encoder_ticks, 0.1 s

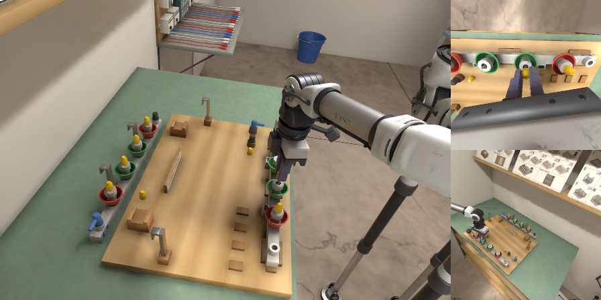R joints -81 104 91 141 82 78 106, 539 53 128, 0 0 -100, -25 97 0, 15. Torso joints 652. Base. Camera 638 628 652, 5 -77 -64, -99 -14 9
1128,3231,3086,3657,2983,2940,3253,15,652,0,0,2048

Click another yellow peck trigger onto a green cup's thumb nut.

1123,3229,3084,3659,2983,2938,3255,8,653,0,0,2048
